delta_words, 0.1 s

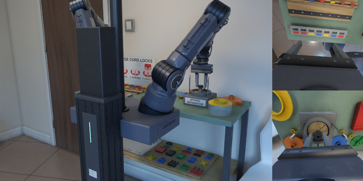R 359 335 1430, 0 100 0, -86 0 51, 34. L -210 245 1687, 0 100 0, 81 0 -58, 110. Base. Camera 442, 0 24 97, 100 2 0

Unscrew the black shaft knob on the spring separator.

R right 0 cw 12 L right 0 tipaway 0 B500500500
